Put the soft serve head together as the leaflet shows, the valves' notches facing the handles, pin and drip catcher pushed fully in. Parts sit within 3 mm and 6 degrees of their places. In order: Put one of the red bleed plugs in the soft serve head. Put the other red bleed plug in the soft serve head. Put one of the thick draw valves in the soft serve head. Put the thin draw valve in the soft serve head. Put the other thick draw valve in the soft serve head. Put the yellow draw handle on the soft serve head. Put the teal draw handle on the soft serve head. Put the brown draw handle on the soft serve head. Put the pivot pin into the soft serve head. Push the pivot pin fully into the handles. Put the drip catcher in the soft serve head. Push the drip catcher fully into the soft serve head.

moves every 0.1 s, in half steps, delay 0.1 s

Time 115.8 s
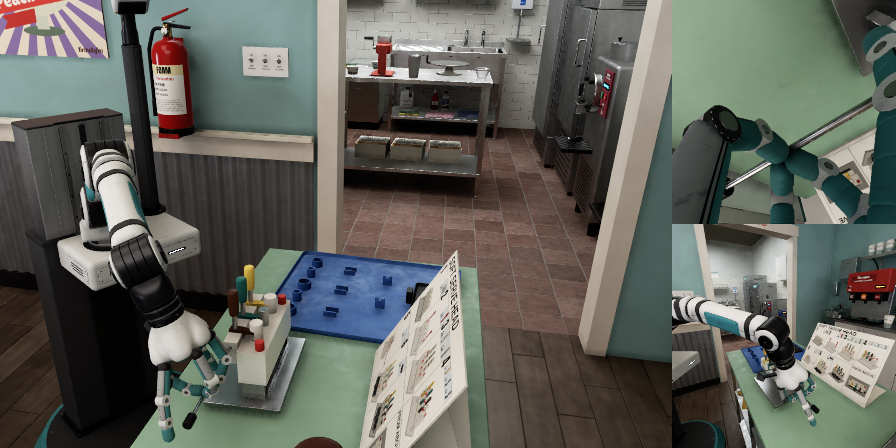C523 R450660444536593492591463483003t500491632i589471645m505507633r493508634l410471645e383591540

R506496541502500511500t498508494
R506498544502500511500t498508494
R507498546502500511500t498508494
R507498546501500507500t498508494
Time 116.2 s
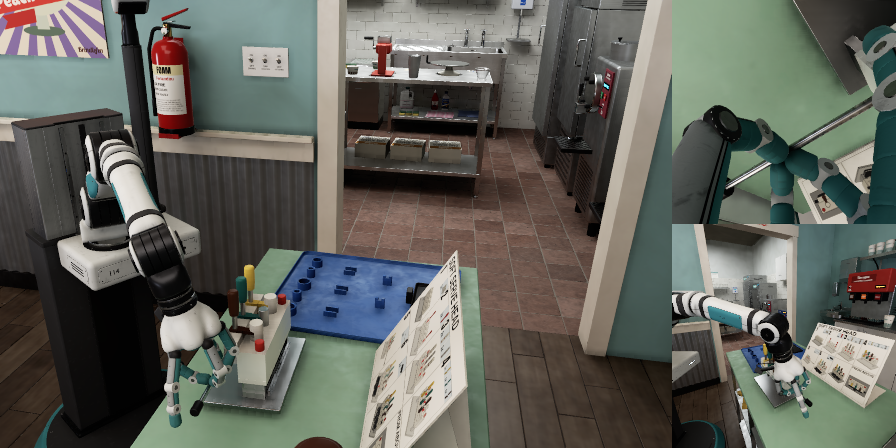C523 R451660452529596493594471483003t500491632i589471645m505507633r493508634l410471645e384587545

R507496546t498508494
R504496543t498508494
R503498538t498508494
R503498527t498508494
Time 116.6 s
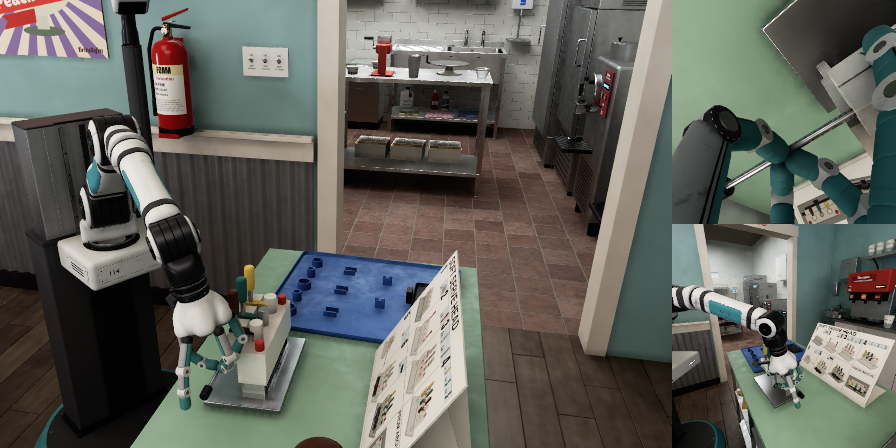C523 R452660461526596494595474483003t500491632i589471645m505507633r493508634l410471645e384580551

R502498514t498508494
Rt498508494
Rt498508494
Rt498508494
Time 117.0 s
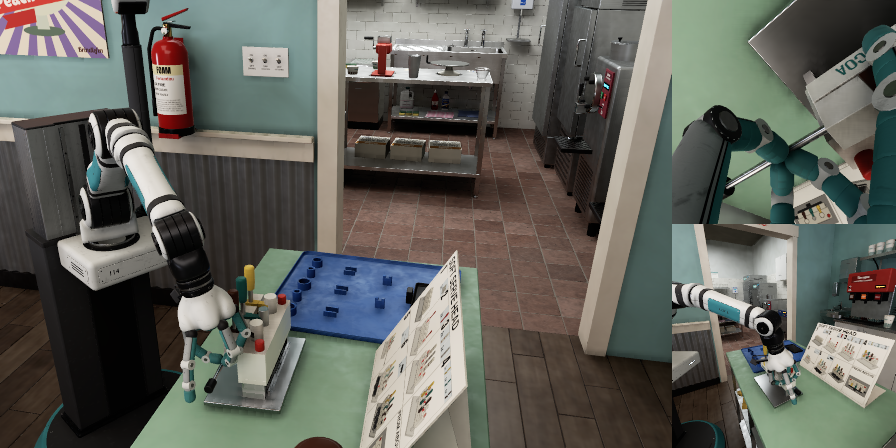C523 R453660465526596494595474483003t500491632i589471645m505507633r493508634l410471645e384578553

Rt498508494
Rt498508494
R497496500t498508494
Rt498508494
Rt498508494m501491496
Rt498508494
Rt498508494
Rt499506495m499495497r504494494
Rt500502498m500497499r502498498
Rt500499500m501500500r500501500
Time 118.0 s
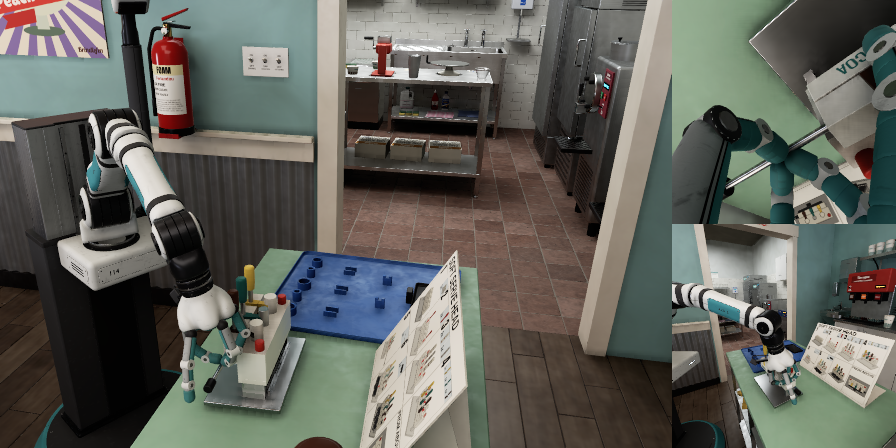C523 R453660464526596494595474483003t500491632i589471645m505507633r493508634l410471645e384578553

Rm501501500
Rt500499500r499501500
Rt500499500m500501500r499501500
Rt500497500m501502500r498503500
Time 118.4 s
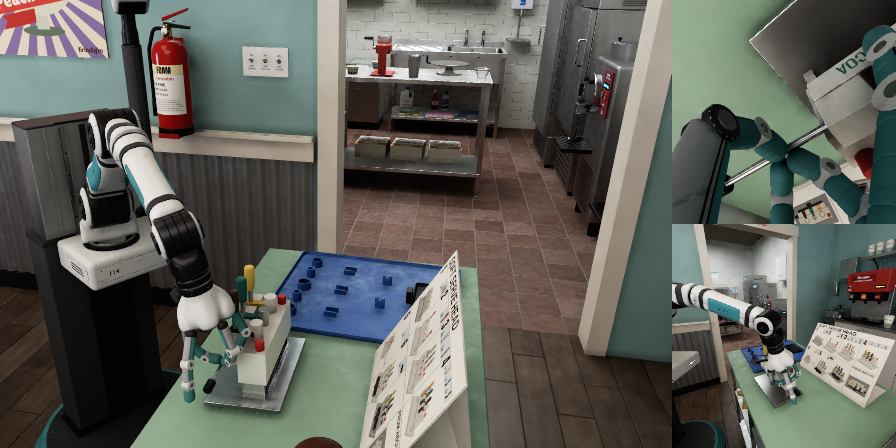C523 R453660464526596494595474483006t500490632i589471645m506508634r492508634l410471645e384578553

Rt500496500i507498497m503505499r498504499l493498497
Ri513496492r499503499l487496492
Ri513496492m502503499r500502499l483494489
R497498500t500499500i513496491r501501500l485495489
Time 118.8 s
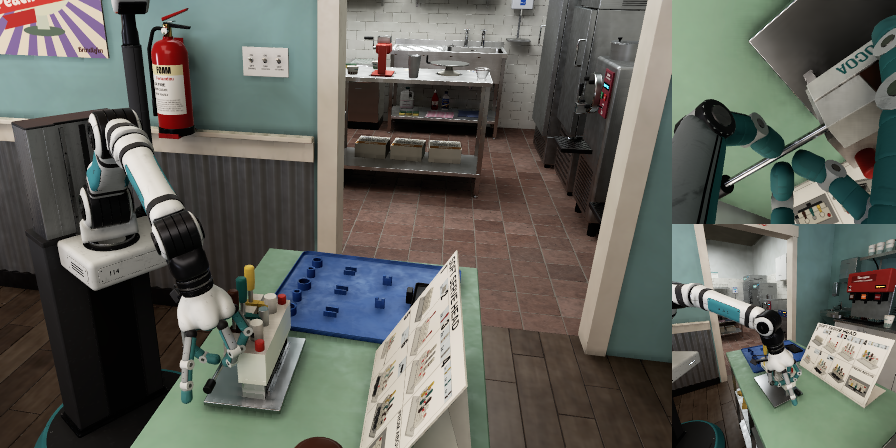C523 R453660464526596494595474483013t500486632i597469641m509512633r490512633l402469641e384578553

R494486500i510497493r501500500l489496491
R490474498i508497494
R485476478i506498495l496499497
R482488454i505498496l498499498
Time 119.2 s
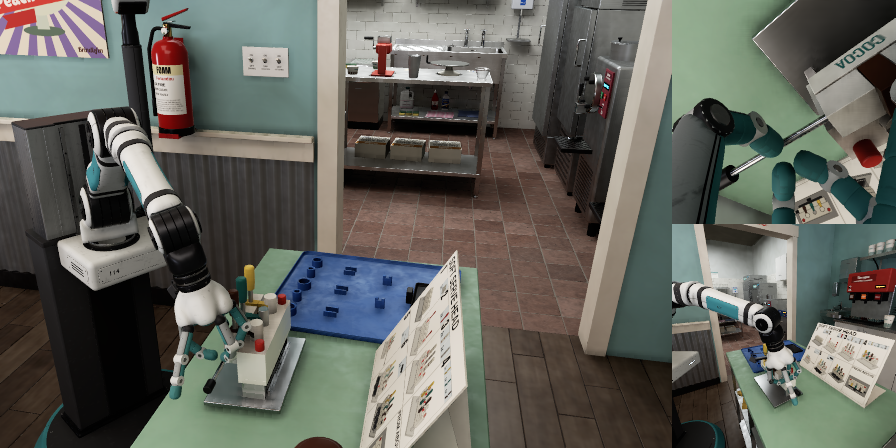C523 R452657464526596494595473483014t500485632i609465633m509512633r491512633l389464631e383577553

R477496429501498501500
R472498414501496501500
R473502418
R480504431
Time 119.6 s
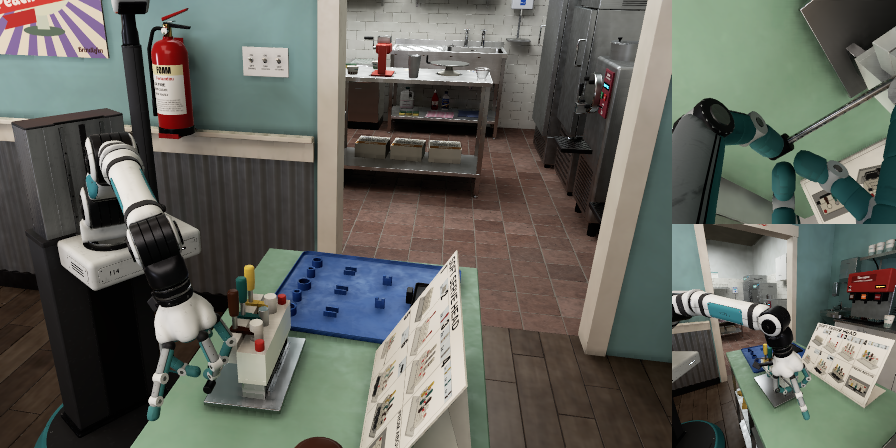C523 R447656448525597495595475484014t500485632i613463629m509512633r491512633l388463629e384588543

R487512451500498500500
R498526474
R507532496
R508518514
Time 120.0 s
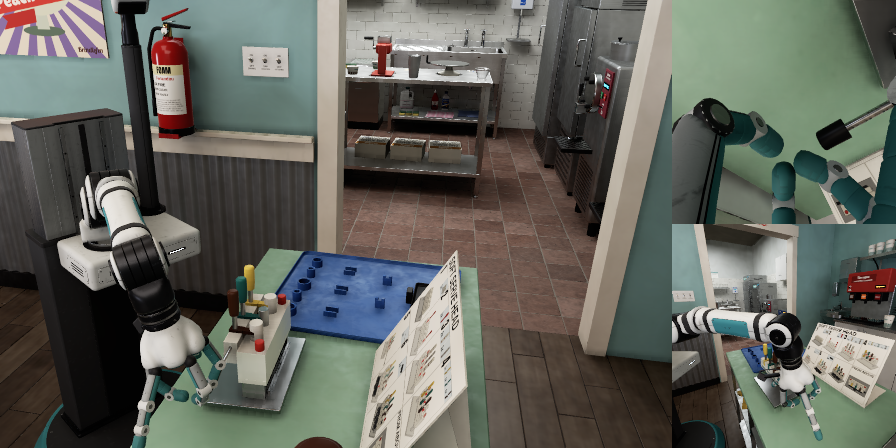C523 R445661439525597496596475485014t500485632i613463629m509512633r491512633l388463629e386605533

R506504530
R506498544
R507498551
R507496557
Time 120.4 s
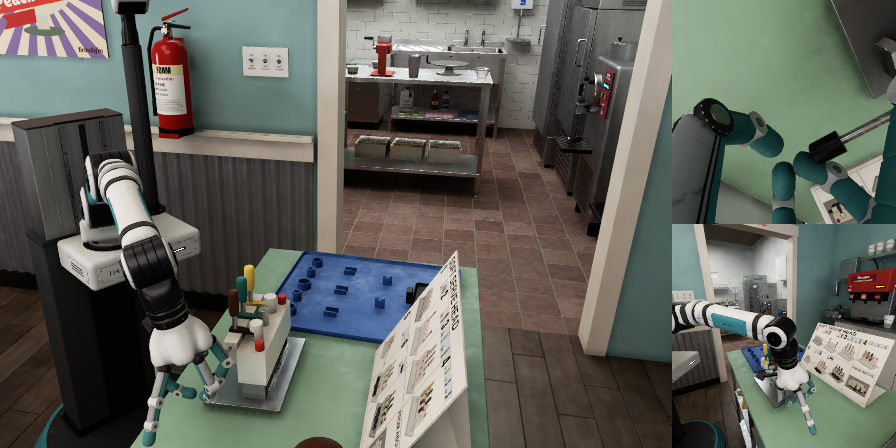C523 R447662445525597496596475485014t500485632i613463629m509513632r491512633l388463629e385597538

R508498561
R509498563
R507498557m500499500
R506498547
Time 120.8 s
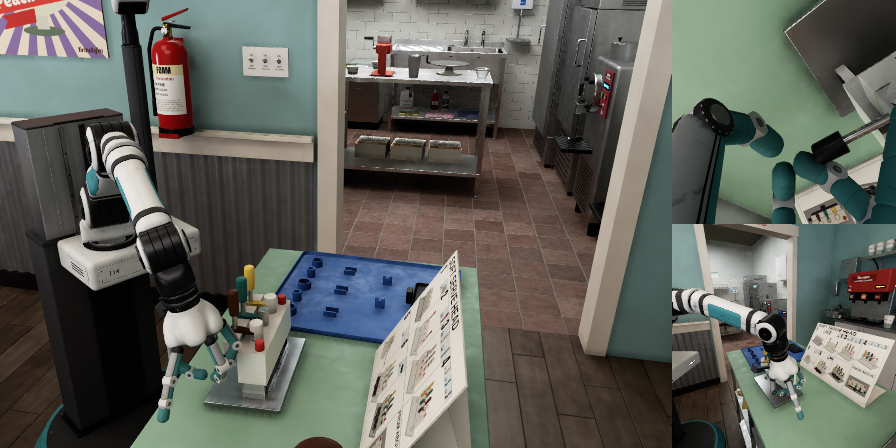C523 R449662458525597495596475485014t500485632i613463629m509513632r491512633l388463629e384584547

R504498537
R502498528
R501498521
hold
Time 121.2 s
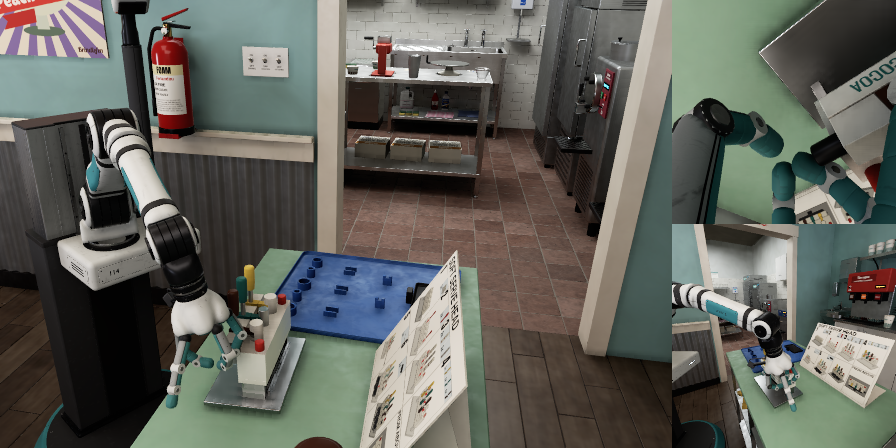C523 R450662465525597495596475485013t500485632i613463629m506513632r491512633l388463629e383578553

R500498506501500499500m504499501
hold
Rm505499501
R496494498t500497500m508501501r499502499
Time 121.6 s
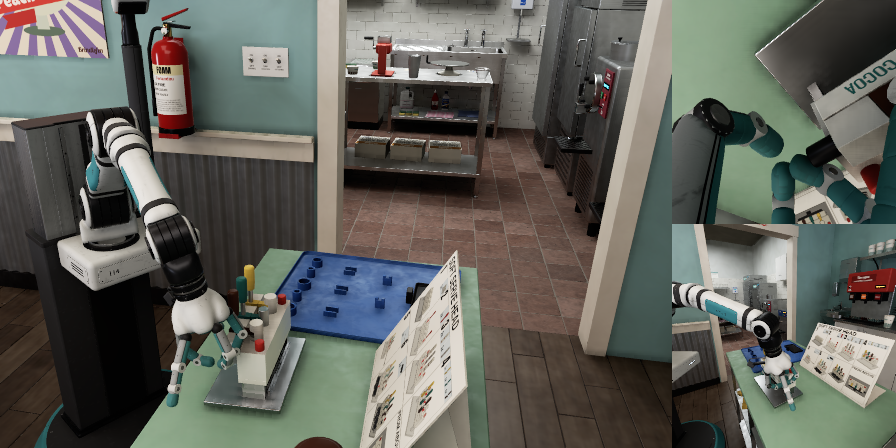C523 R450662465525597496595474484013t500485632i613463629m505513632r491512633l388463629e383577553

R488486490500496500500t500494500m511505501r497505499
R474470481500492503500t500492500m513506501r496507500
R454448480501488504500m510506501
R444428493501486504500m501503500
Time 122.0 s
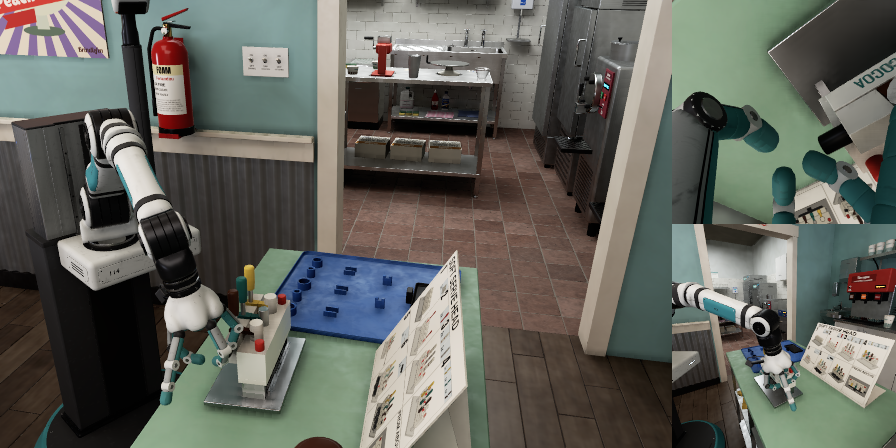C523 R447658463524597497596476488028t500479632i613463629m516517633r488517632l388463629e382578552

R448418524501488507500m497501500r499501500
R464422555501492507500m496499499
R486432582500498508500m497499500
R503444596500504508500
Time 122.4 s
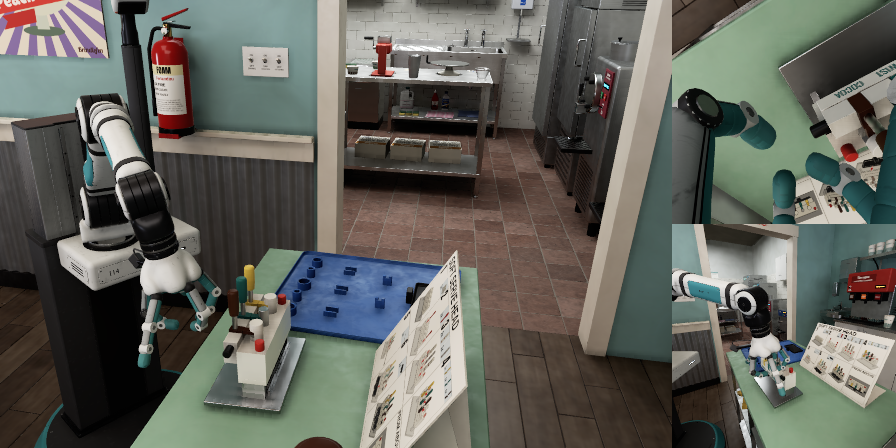C523 R437642470520598499598480495031t500477632i613463629m515519633r487519633l388463629e377571558

R514454605500506508500
R521462607500508508500
R523468607500510508500
R526472607500512506500
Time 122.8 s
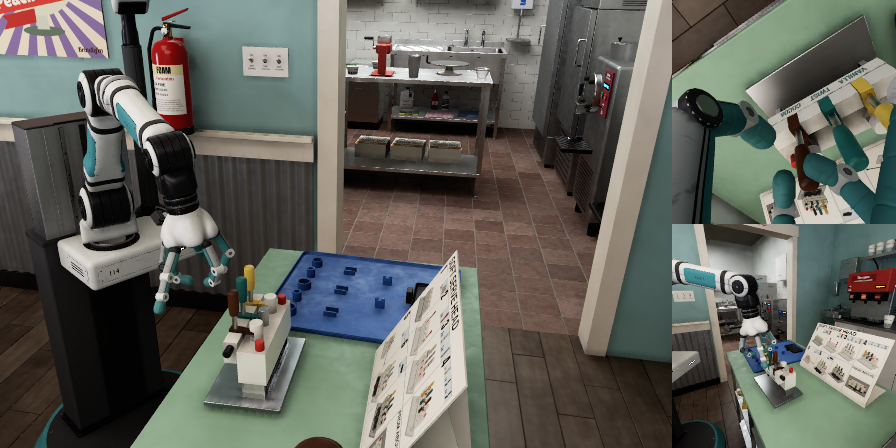C523 R440633492514599497598486490030t500477632i613463629m514519633r487519633l388463629e373560574

R529476607500512506500
R531476606500512506500
R533478606498512504500
R535480604498512504500
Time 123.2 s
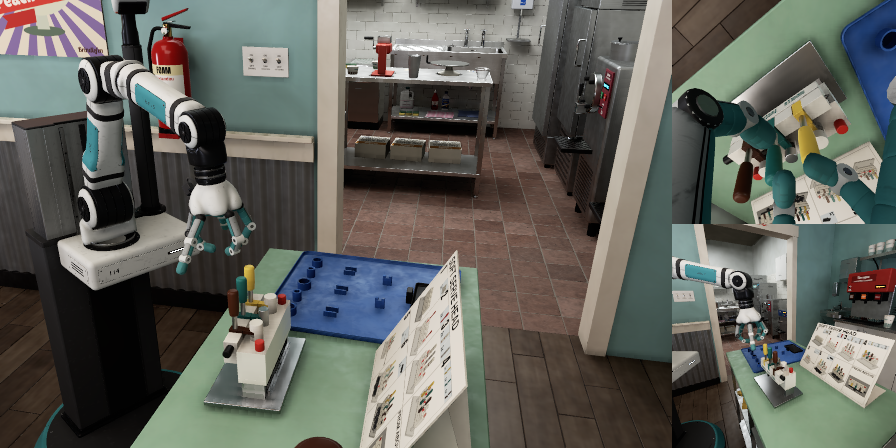C523 R447628515510599495598490481030t500477632i613463629m514519633r487519633l388463629e369555588

R539482603498512504500
R543484602497512503500
R548484601497514500500
R552484596497514500500
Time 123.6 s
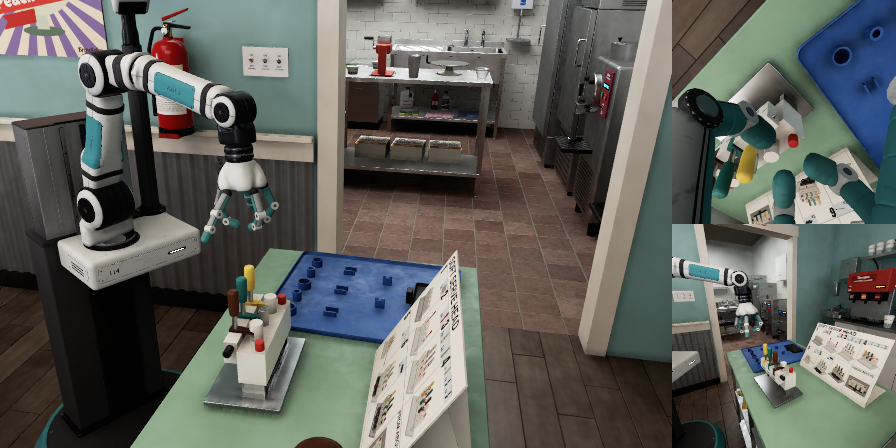C523 R456624537506599491596491472030t500477632i613463629m514519633r487519633l388463629e366553596

R558486591499514499500
R568490587499514496500
R575492577497514494500
R584496566497514491500
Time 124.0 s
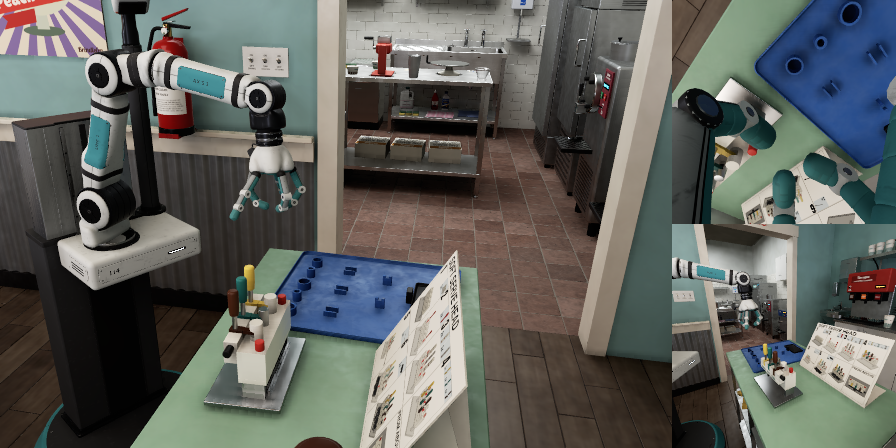C523 R470622557507599488592489462030t500477632i613463629m514519633r487519633l388463629e370553600

R593500552498514489500
R599504536498514486500
R603508519498512483500
R606512502499510479500
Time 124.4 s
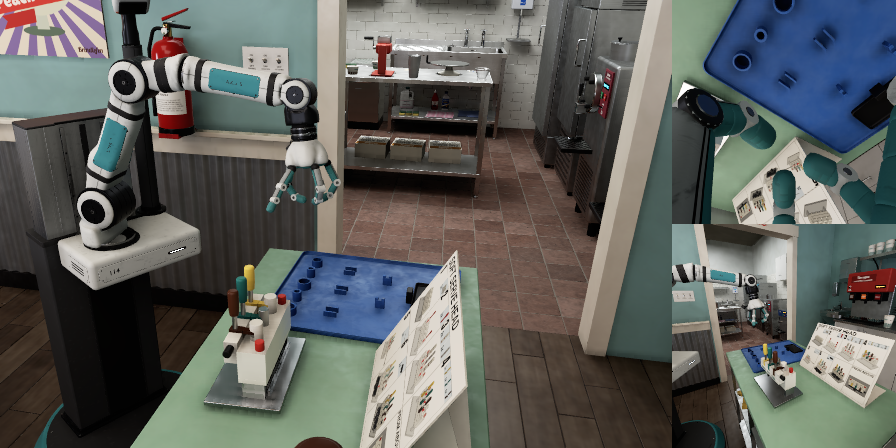C523 R492622567513598484586481452030t500477632i613463629m514519633r487519633l388463629e382557600

R605518486499508479500
R601522476499506479500
R600528475499504479500
R598536476499500482500
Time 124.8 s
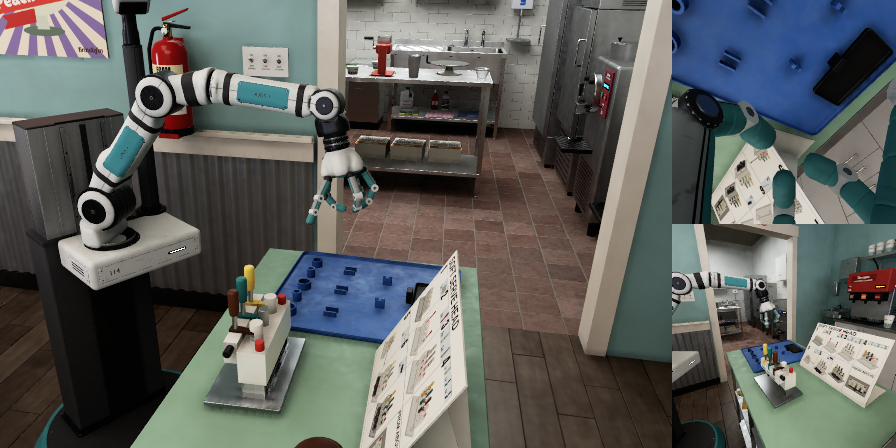C523 R515627564525595483579469447030t500477632i613463629m514519633r487519633l388463629e397565597

R594550480499496484500
R587562487499490487500
R577572494499486493500
R565584502499482499500
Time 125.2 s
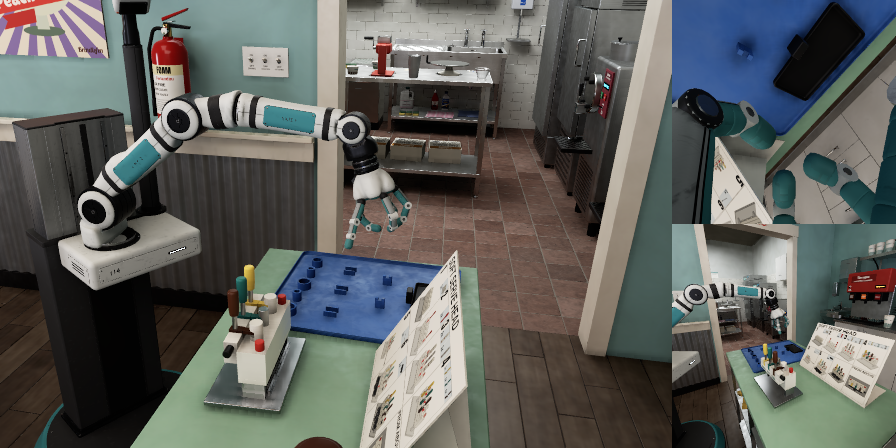C523 R536639562534593484578463450030t500477632i613463629m514519633r487519633l388463629e412578594

R552594512500476503500
R538596520500472506500
R523596525500470508500
R512586524498474510500
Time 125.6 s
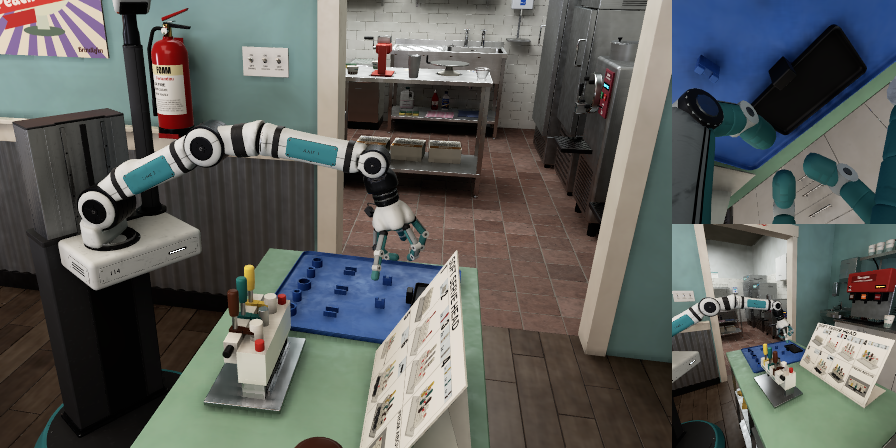C523 R546660565532594490587466465030t500477632i613463629m514519633r487519633l388463629e425593592

R505564520498480507500
R501538513501486504500
R497514506
R494502500500498500500
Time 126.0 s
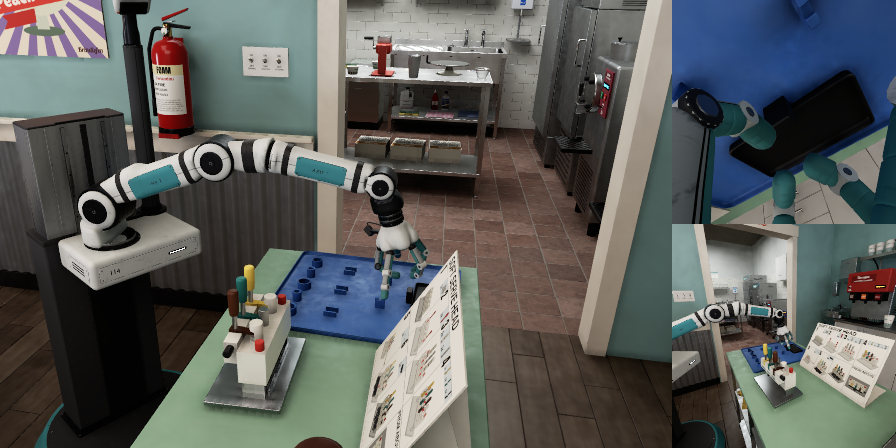C523 R548672569528596494593471478030t500477632i613463629m514519633r487519633l388463629e430603592

hold
hold
hold
R500512497
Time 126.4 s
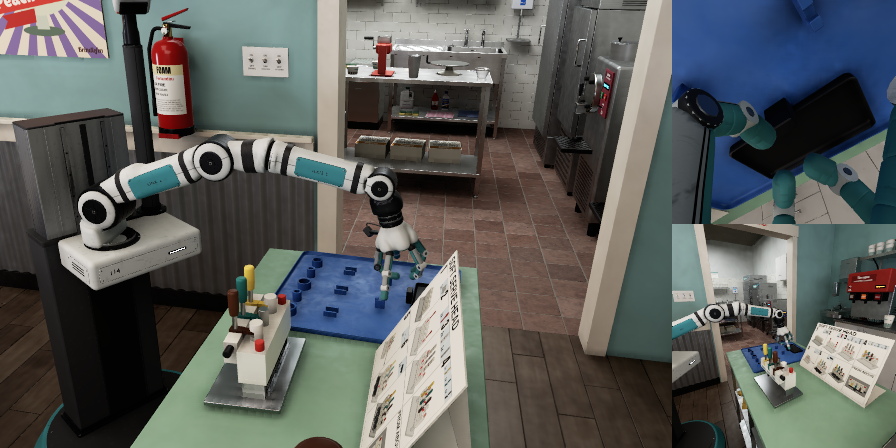C523 R548672569529596493593471478030t500477632i613463629m514519633r487519633l388463629e430602592

R503526497500502500500
R504536496
R506536497
R506532497499500499500
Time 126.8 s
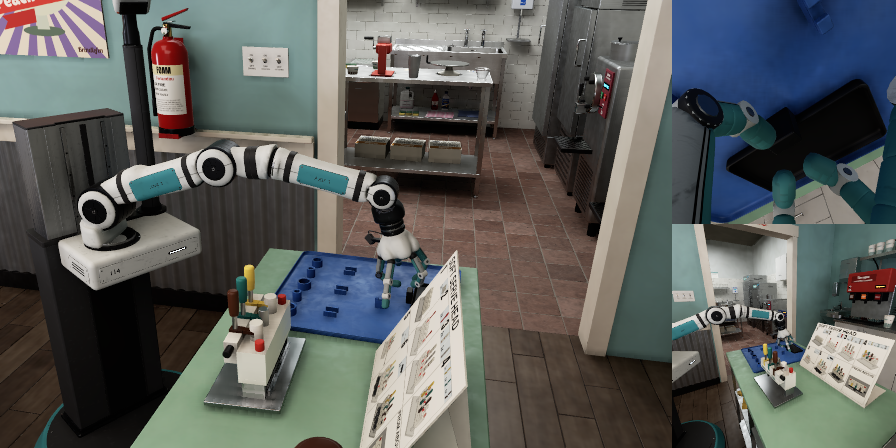C523 R549679568528596493593471477030t500477632i613463629m514519633r487519633l388463629e431606592

R503524497
R501512499
hold
hold
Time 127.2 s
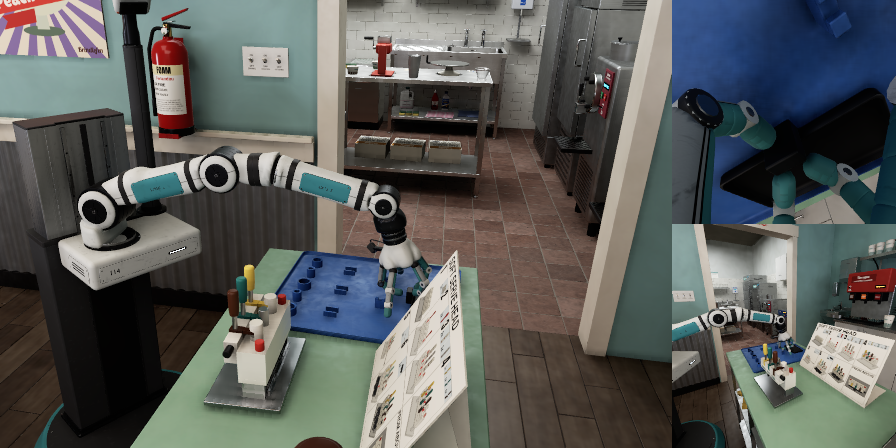C523 R550683568529596493593470478030t500477632i613463629m513519633r487519633l388463629e432610591

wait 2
Rt500501500m499498500r501499500
Rt500505500m497496500r503496500
Rm497496500
Rt500504500m500499499r503496500
Rt500504500r503496499
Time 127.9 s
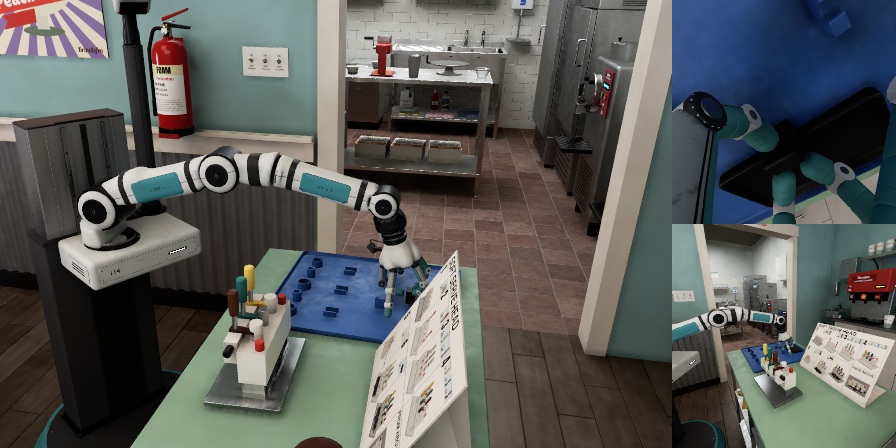C523 R550683568529595493593470478024t500480632i613463629m512516633r488516633l388463629e433610591

Rt500504501r500499500
Rt500504500m500501500
Rt500500499r500499499
Rt500503497i499501501m498497498r503496497l502501502
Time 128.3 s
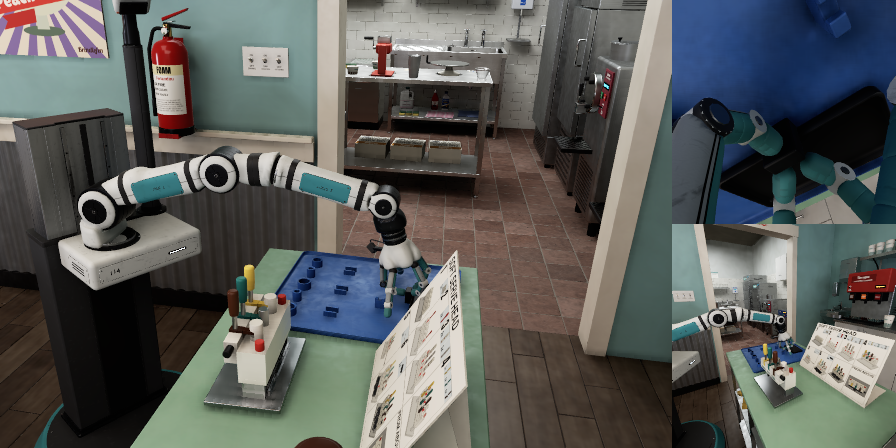C523 R550683568529596493593470478020t500484633i613463629m512517632r489515633l388463629e433610591

Rt500506495i496502504m496495497r505493495l505502505
Rt500508494i493502506m495493495r506492494l506502505
Rl506502505
R497494500t500509494i494502505m497495497r504492495l506502505
R497488500i494502505l506502505
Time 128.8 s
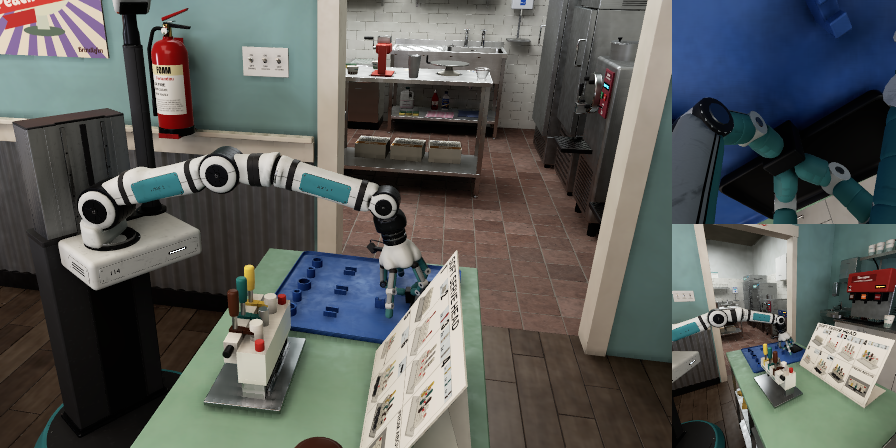C523 R550683568529596493593470478015t500485632i607465634m509513630r492513631l393465634e433610591

R494480500i494502505l506502504
R487468495500498500500i494502504l506502504
R473458489501496501500t500509493i497501502r502492495l505502503
R450446484503494503500l506502504
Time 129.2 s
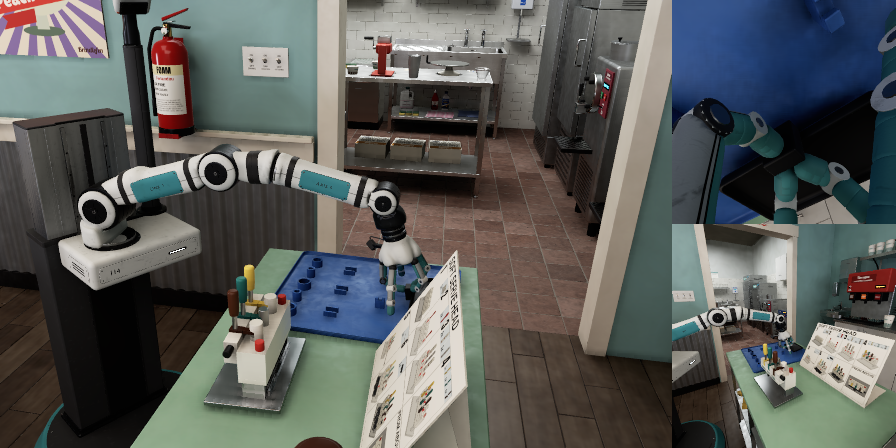C523 R550680568528596493593471478015t500485632i601467640m509513630r493513632l400468640e432608591

R427442481506492500500i497501502l506502503
R411446482509492497500
R402458483513494496500
R394470487514496495500m499495498l504501502
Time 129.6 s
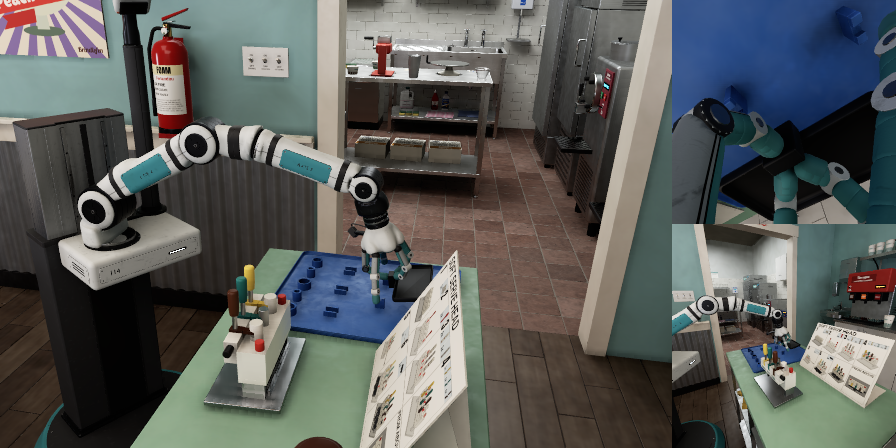C523 R536669564529596498594471482014t500485632i597468641m509513630r492513632l407470643e420588589

R391478487516496493500
R391486489517496492500r501491496
R390492491517496492500
R388496492517496492500
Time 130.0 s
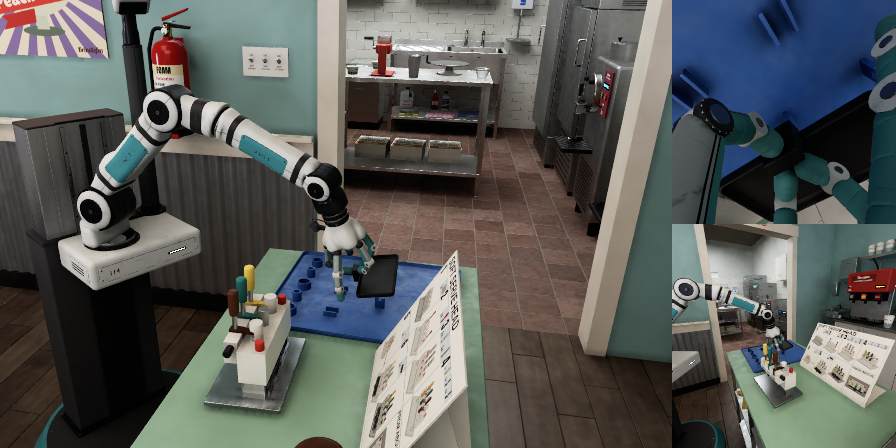C523 R513665561534593510593468481014t500485632i596469642m509513631r492513632l410471645e402570588

R390498494519498491500
R390502494519498491500
R390504491517498489500
R391506489516498491500
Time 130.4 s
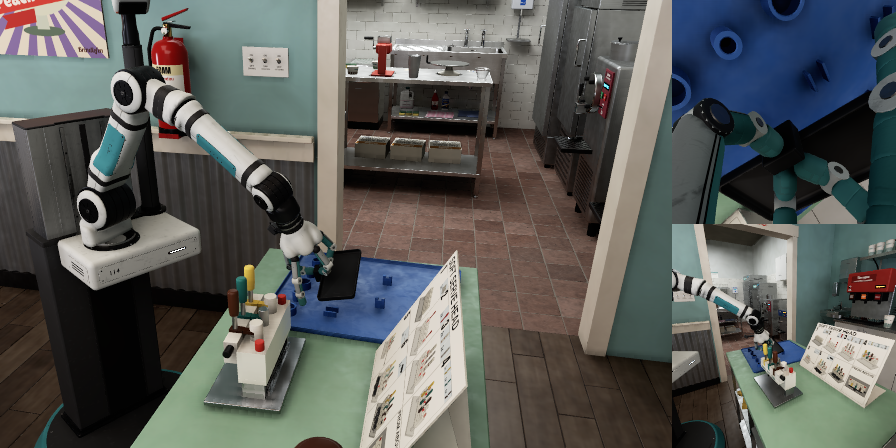C523 R490665560541589522591464478014t500485633i596469642m509513631r492512632l411471645e385560588

R391506487516498493500
R392508481514500495500
R392508475511500495500t500510492m500495497r500491495
R395508470510500496500
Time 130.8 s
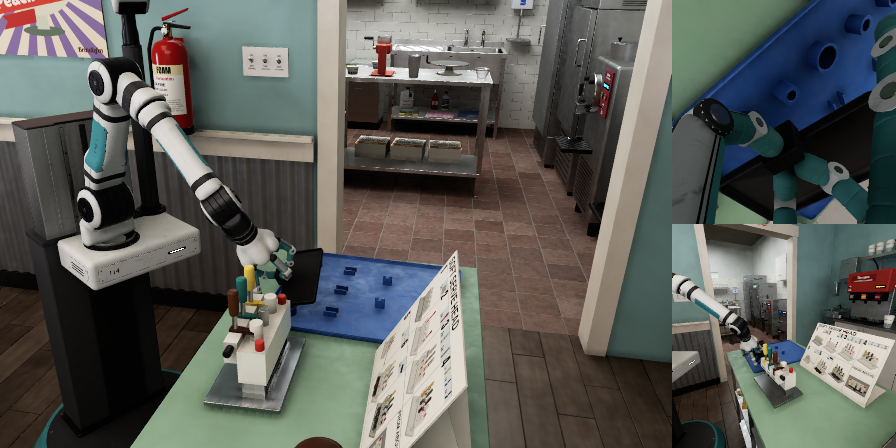C523 R467666557546583532588461474014t500485633i596469642m509513631r492512632l411471645e373556589

R399508463507500499500
R404510453501502501500
R408510443497502506500
R417510432493502510500
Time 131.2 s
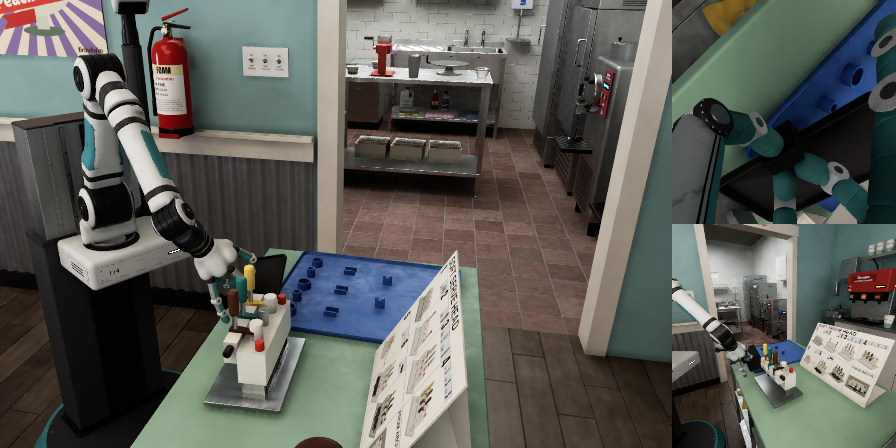C523 R446668550548580536587460472014t500485633i596469642m509513631r492512632l411471645e365554589

R427510423487504512500
R441512413481506515500
R451512406477506519500m501495498r499490495
R459512401474506522500
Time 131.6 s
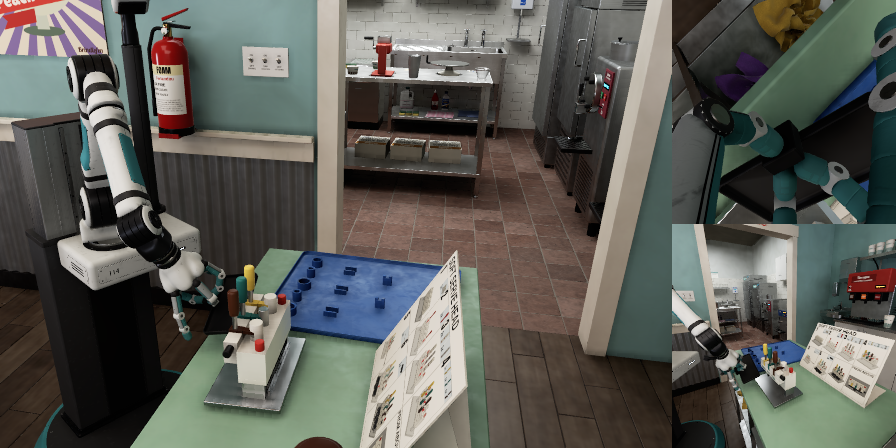C523 R430671533543586527589464472014t500485633i596469642m509513631r492512632l411471645e363554586

R469512400471506522500
R485514402468502522500
R500514409468496522500
R516512435475492518500
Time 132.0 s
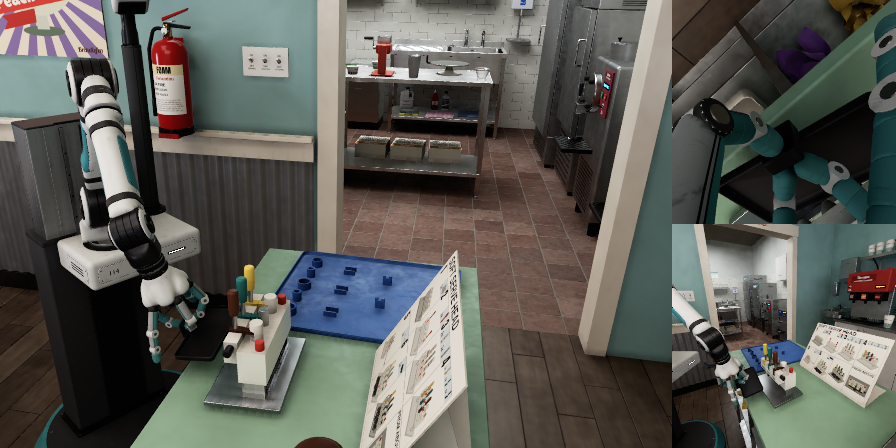C523 R423675512530595508593472476014t500485633i596469642m509513631r492512632l411471645e365556580

R525508463481492512500
R519502485
R506498495
hold
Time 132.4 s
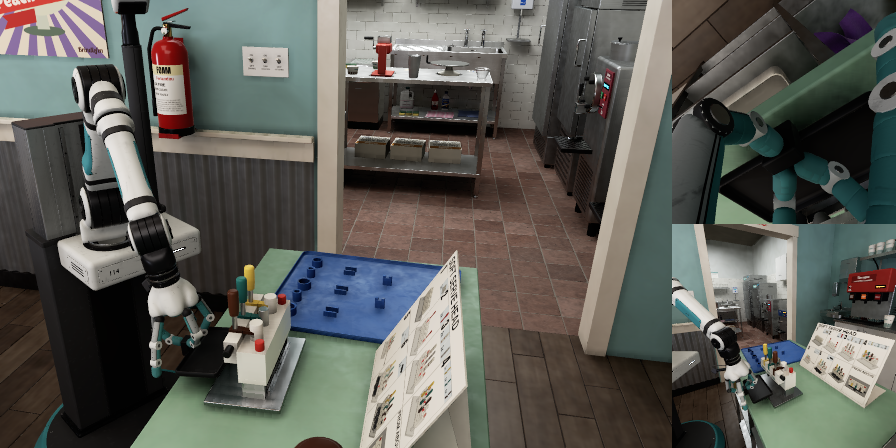C523 R426677502521598497596479484014t500485633i596469642m509513631r492512632l411471645e369559576

hold
R513502499500498503500
R528506495503496506500
R537508493504496507500
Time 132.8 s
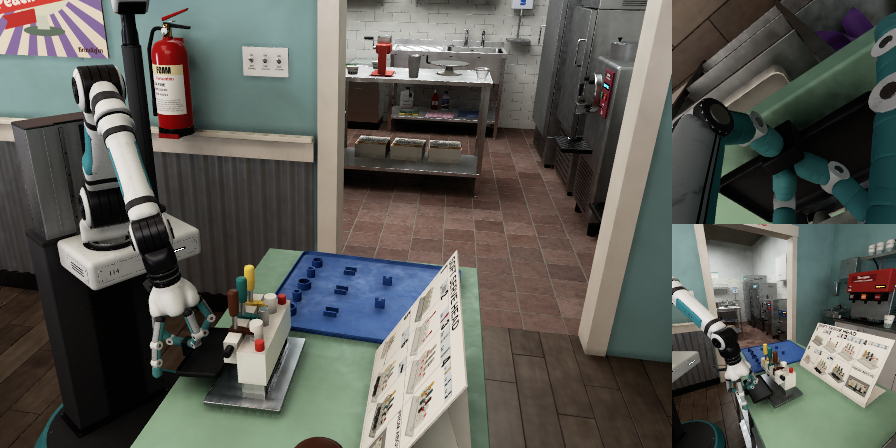C523 R427677502520598497597479484014t500485633i596469642m509513631r492512632l411471645e370559576

R538508491504496507500t500511490m501496498r498490495
R537508493501496504500
R531506495501498501500
R523506498
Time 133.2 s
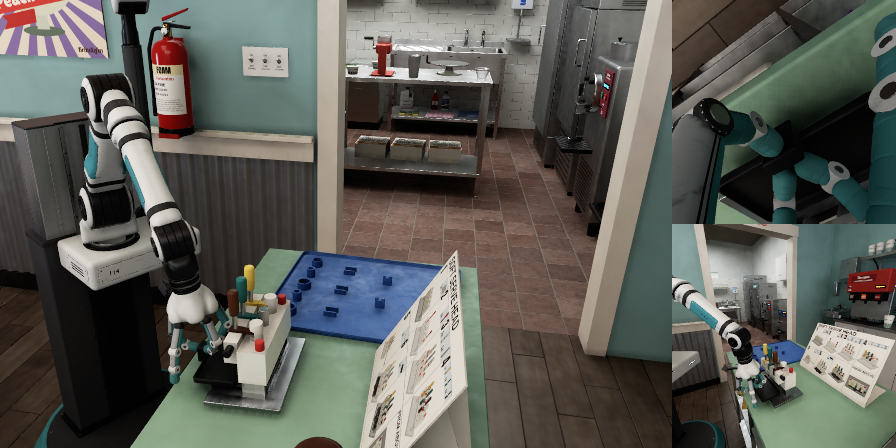C523 R436680500515599500598485487015t500485633i596469642m509513631r492512632l411471645e376563571

R514506498
hold
R500500500
hold
